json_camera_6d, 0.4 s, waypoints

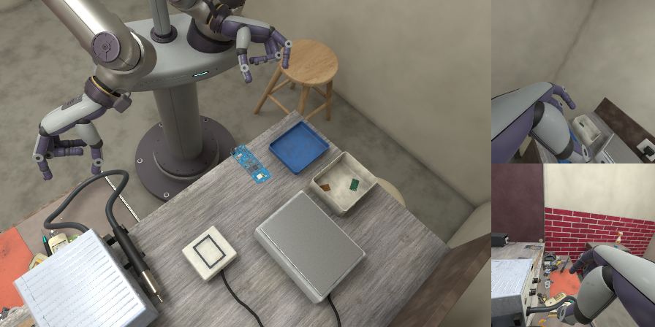R -336 10 652, -13 87 48, -94 4 -33, 38, tips 16 10 137, 26 92 139, 6 36 99, -11 30 88. L 52 -210 764, 30 95 -4, -94 29 -16, 45, tips 17 -2 137, 26 -90 131, 5 -37 99, -11 -31 88. Camera 781, 6 -47 -88
{"right": {"position": [-0.336, 0.010, 0.652], "rotation": [0.306, 0.494, -0.814, -0.944, 0.043, -0.328], "gripper": 0.038, "thumb": [0.016, 0.010, 0.137], "index": [0.026, 0.092, 0.139], "middle": [0.006, 0.036, 0.099], "ring": [-0.011, 0.030, 0.088]}, "left": {"position": [0.052, -0.210, 0.764], "rotation": [0.144, -0.085, -0.986, -0.944, 0.286, -0.163], "gripper": 0.045, "thumb": [0.017, -0.002, 0.137], "index": [0.026, -0.090, 0.131], "middle": [0.005, -0.037, 0.099], "ring": [-0.011, -0.031, 0.088]}}

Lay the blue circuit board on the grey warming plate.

{"right": {"position": [-0.336, 0.010, 0.652], "rotation": [0.306, 0.494, -0.814, -0.944, 0.044, -0.328], "gripper": 0.038, "thumb": [0.016, 0.009, 0.137], "index": [0.026, 0.092, 0.139], "middle": [0.005, 0.036, 0.098], "ring": [-0.011, 0.030, 0.088]}, "left": {"position": [0.038, -0.154, 0.782], "rotation": [0.341, 0.105, -0.934, -0.887, 0.364, -0.283], "gripper": 0.027, "thumb": [0.018, -0.018, 0.122], "index": [0.026, -0.084, 0.119], "middle": [0.005, -0.036, 0.099], "ring": [-0.011, -0.031, 0.088]}}
